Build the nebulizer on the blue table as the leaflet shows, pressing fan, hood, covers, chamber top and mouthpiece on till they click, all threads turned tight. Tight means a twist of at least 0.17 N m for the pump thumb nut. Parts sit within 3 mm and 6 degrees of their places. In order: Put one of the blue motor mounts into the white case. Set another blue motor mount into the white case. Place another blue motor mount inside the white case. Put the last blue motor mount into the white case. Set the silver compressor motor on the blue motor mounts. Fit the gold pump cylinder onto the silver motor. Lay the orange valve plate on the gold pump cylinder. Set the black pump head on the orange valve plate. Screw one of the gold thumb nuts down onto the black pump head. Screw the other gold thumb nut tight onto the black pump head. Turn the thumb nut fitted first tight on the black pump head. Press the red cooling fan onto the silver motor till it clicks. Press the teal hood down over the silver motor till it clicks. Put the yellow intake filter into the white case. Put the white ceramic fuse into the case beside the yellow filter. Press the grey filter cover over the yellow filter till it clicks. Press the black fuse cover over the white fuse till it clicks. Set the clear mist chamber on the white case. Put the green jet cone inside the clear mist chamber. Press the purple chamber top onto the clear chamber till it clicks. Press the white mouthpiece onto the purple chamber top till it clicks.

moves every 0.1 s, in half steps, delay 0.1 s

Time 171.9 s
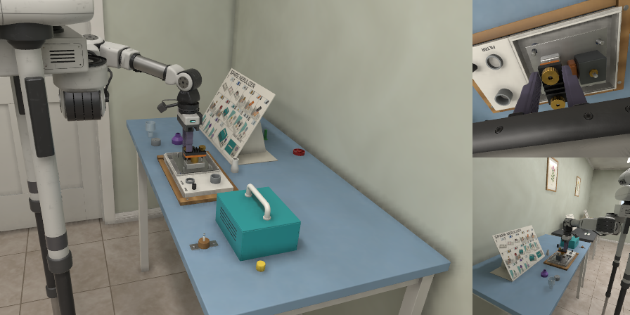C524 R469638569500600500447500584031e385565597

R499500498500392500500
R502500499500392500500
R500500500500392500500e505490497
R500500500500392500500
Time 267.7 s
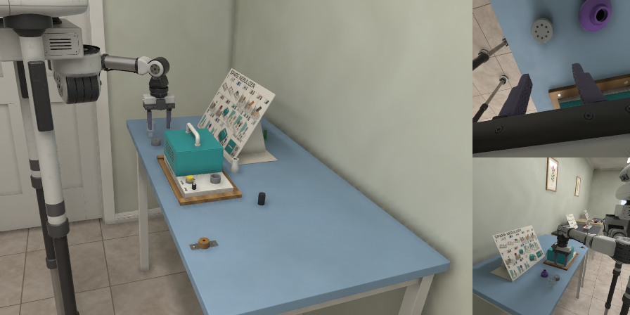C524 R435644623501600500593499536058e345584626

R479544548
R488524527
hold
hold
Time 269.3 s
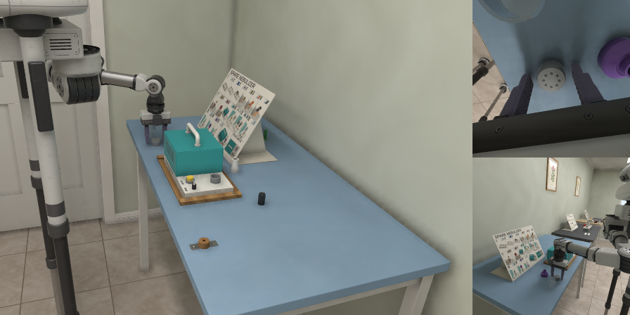C524 R432659630500600501593500537041e342591624

R500500500500500500460
hold
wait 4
R500492500
R503480496
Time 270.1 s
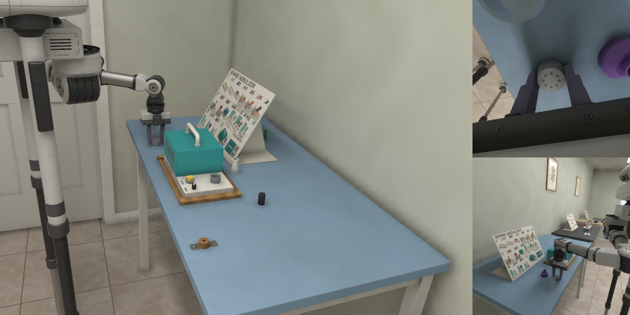C524 R432659630500600501593500537037e342591624

R510456481
R519434460
R528420443
R534418433
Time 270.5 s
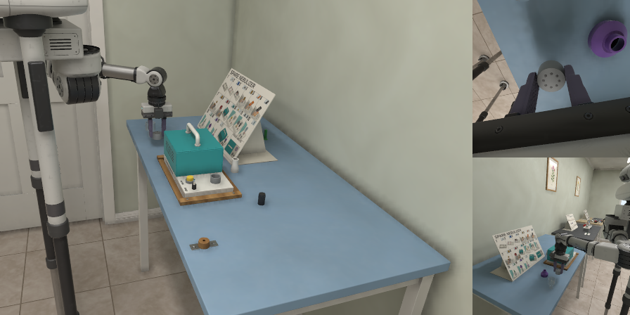C524 R435646623500600501593499537037e345585626

R535420428
R535420428e550464525
R536422425497500499500e561462523
R538426424e565458523
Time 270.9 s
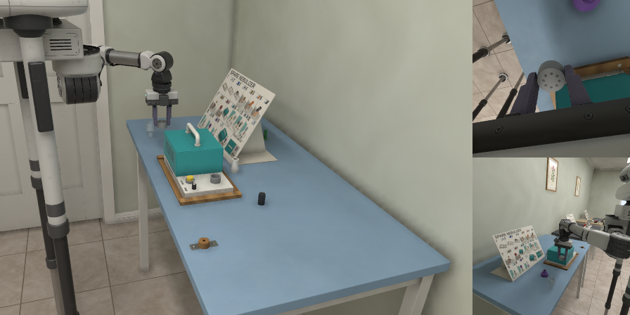C524 R443629608500600501593500537037e356576631

R539434419e581456522
R543444412
R546458406
R548470402
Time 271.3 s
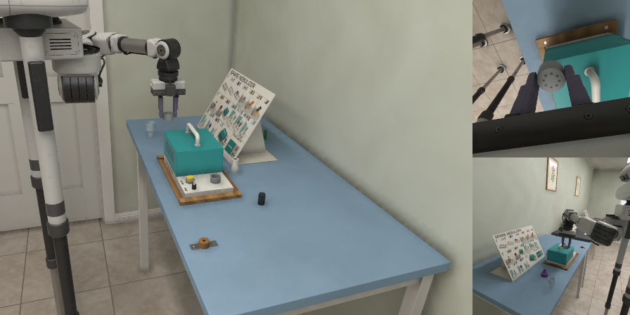C524 R452617590500600501593500537037e375566636

R549484399
R551492398
R551498398
R550502397
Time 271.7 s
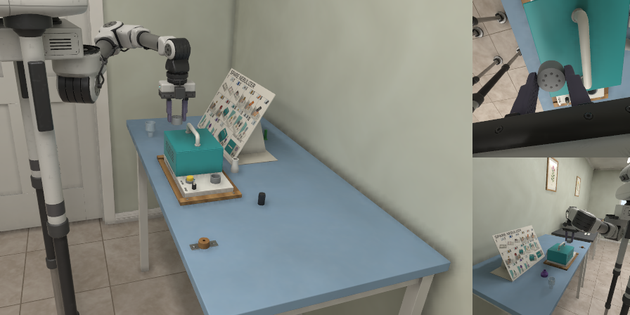C524 R462615569499600501593500537037e402558634

R549510399
R548522402
R543548417
R534574433
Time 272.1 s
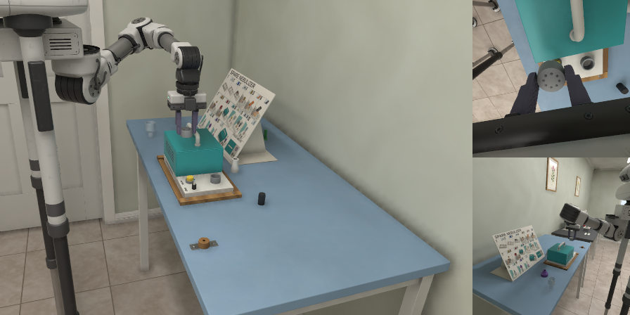C524 R472620549499600501593500537037e427554626

R521596459
R510606481
R504594495
R501572502
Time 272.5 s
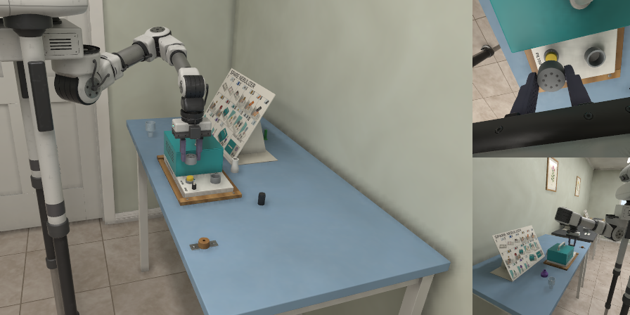C524 R475640543499600500593501537037e438562622

R499540503
hold
hold
R500500500
hold
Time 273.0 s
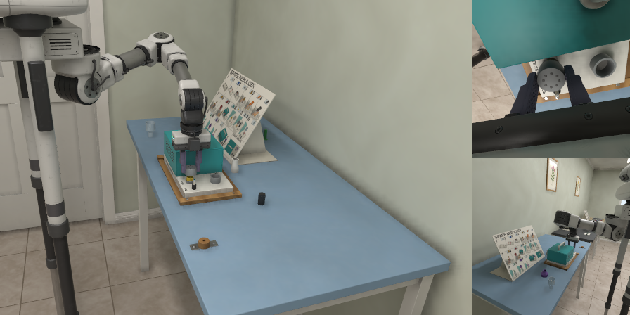C524 R475645543500600500593500537037e439564622

R500504500
R500508500
R500520500
R500530500
R500530500
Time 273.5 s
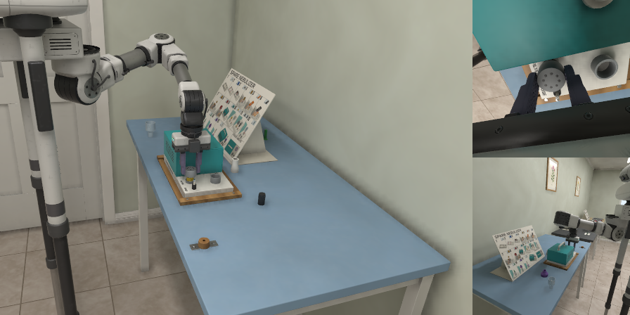C524 R475648543500600500593500537037e440567622

R500522500
R500512500
hold
hold
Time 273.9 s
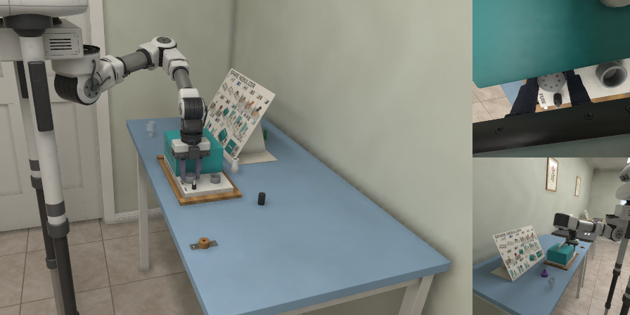C524 R475652543500600500593500537037e441568622

R502504499
R500508500
R500510500
R500514500
R500518500
